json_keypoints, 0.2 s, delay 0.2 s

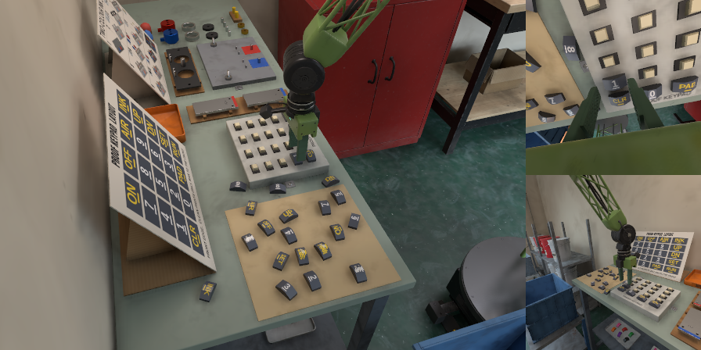R 884 -103 912, 0 0 -100, 19 -98 0, 46. Base. Camera 1039 676 1613, -6 -71 -70, -100 9 0
{"arm": {"points": [883.3, -103.2, 1032.2, 877.4, -71.0, 912.2, 890.1, -135.7, 912.3]}, "base": [0.0, 0.0, 0.000]}

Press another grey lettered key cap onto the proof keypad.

{"arm": {"points": [887.7, -28.0, 1040.2, 891.3, -4.5, 920.2, 885.0, -51.7, 920.2]}, "base": [0.1, 0.0, 0.000]}
